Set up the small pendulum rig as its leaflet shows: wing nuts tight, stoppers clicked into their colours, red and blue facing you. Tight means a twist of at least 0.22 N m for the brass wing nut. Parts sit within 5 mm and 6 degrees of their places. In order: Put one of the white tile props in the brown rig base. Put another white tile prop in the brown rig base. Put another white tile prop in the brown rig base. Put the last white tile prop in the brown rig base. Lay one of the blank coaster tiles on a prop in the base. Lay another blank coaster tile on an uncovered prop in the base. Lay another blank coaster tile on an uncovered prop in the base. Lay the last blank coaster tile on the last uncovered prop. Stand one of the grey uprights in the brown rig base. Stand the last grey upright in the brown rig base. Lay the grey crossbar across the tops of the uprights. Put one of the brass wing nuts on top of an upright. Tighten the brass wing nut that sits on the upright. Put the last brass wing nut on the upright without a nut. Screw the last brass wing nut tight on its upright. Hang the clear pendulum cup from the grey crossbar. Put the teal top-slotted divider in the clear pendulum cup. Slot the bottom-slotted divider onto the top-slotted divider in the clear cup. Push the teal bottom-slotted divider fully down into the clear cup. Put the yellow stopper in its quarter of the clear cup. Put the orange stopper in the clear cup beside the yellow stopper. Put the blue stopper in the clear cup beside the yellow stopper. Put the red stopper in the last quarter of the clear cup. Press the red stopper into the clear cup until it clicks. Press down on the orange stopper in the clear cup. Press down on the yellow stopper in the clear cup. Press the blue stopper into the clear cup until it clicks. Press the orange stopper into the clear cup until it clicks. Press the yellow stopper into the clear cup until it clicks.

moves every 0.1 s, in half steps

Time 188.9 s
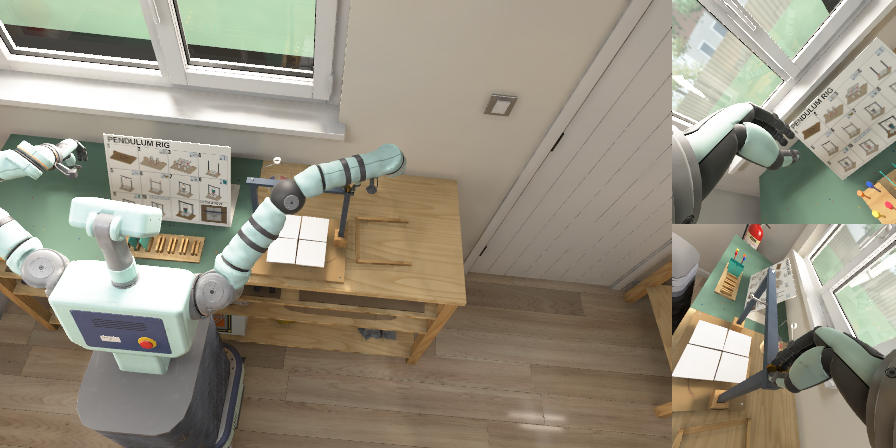C558 R526788465496600496417499556007t513528604i519545605m505548604e484753428 L339770461501598517493517402015t512475604i520447605m505447605e270764431

R498500498498544498500
R498498498495590497500
R498496498495606493500
R498496498495606493500t501511497m500494498
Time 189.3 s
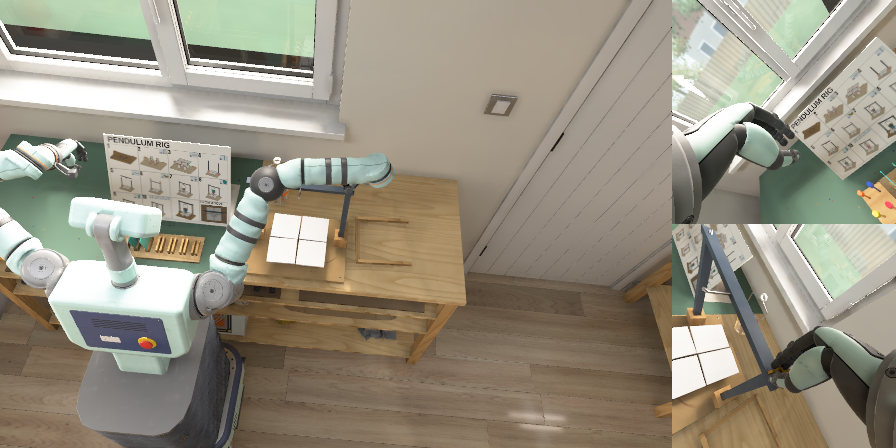C558 R526788465496600495467503594006t512528604i519543605m505550604e470752437 L339770461501598517493517402015t512475604i520447605m505447605e271764431

R500496498495606495500t502512496m500493497
R500496498495606495500t502513496i500497498
R499496496495606495500i500496498m499491497
R499496496495606495500t503513496
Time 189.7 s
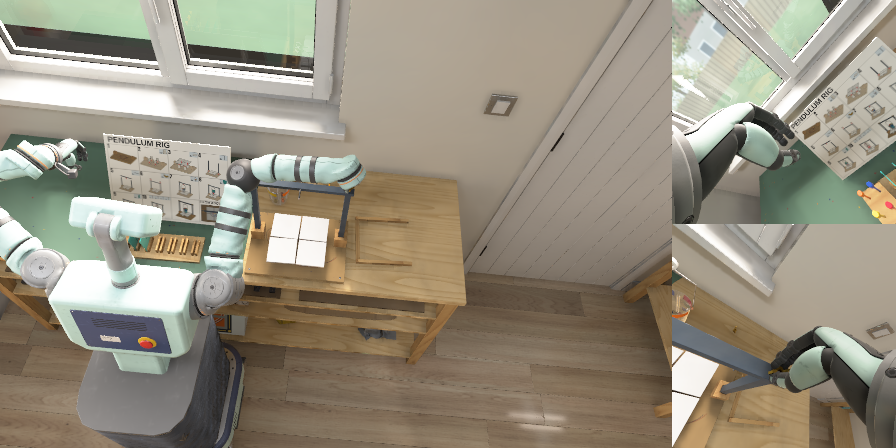C558 R526788465496600496547506588005t512528604i520543604m505550605e453761449 L339770461501598517493517402015t512475604i520447605m505447605e271764431

R498496498495606495500i499497499
R498498498493604495500
R500498498493604495500
R500498498495606495500
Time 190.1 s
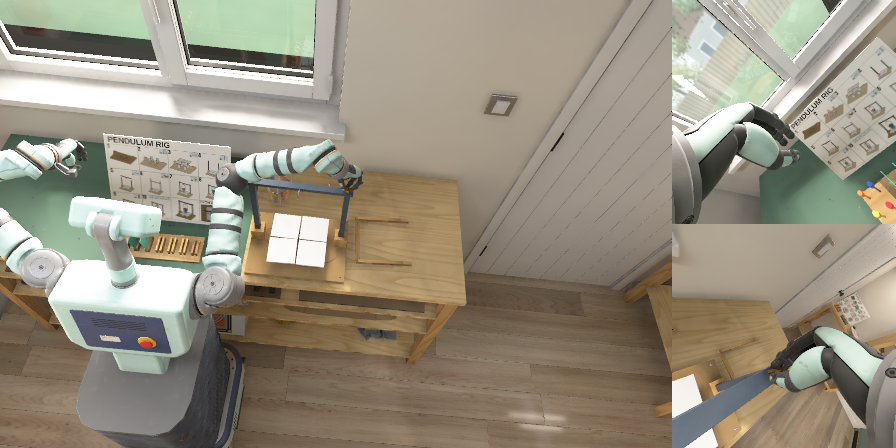C558 R526788465496600496596505527005t512528604i519543604m505549605e442775456 L339770461501598517493517402015t512475604i520447605m505447605e271764431

R500498500495606497500
R500498498493606497500
R500498498493606495500
R502498498495606495500t501510497i500498499m500493497
